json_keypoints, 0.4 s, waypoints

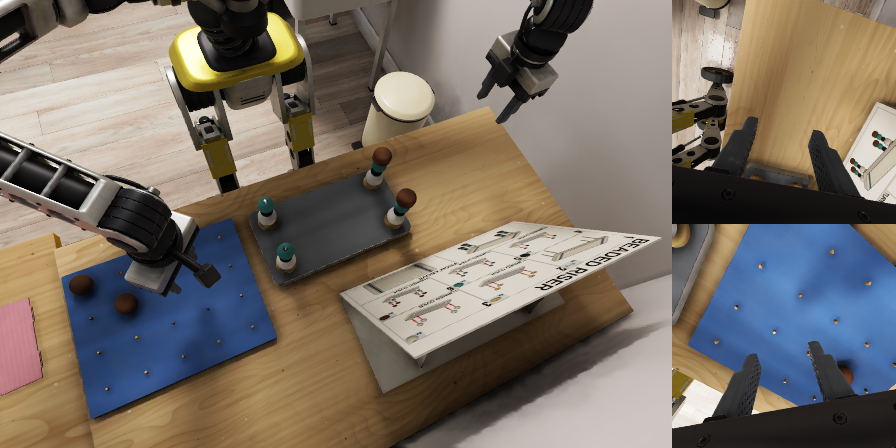R 434 -261 90, 0 0 -100, 74 -68 0, 49. L 377 370 175, 0 0 -100, 100 4 0, 53. Base. Camera 682 -173 740, -32 26 -91, 42 90 11
{"right": {"points": [434.3, -261.7, 210.1, 408.6, -237.9, 90.3, 459.4, -284.7, 90.0]}, "left": {"points": [376.8, 370.5, 295.3, 412.9, 371.9, 175.3, 340.4, 368.8, 175.4]}, "base": [0.0, 0.0, 0.000]}

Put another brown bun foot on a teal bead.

{"right": {"points": [426.7, -354.5, 182.7, 392.3, -347.5, 62.8, 460.2, -360.0, 62.5]}, "left": {"points": [377.0, 370.5, 295.6, 413.1, 372.0, 175.5, 340.6, 369.0, 175.6]}, "base": [-0.1, 0.0, 0.000]}
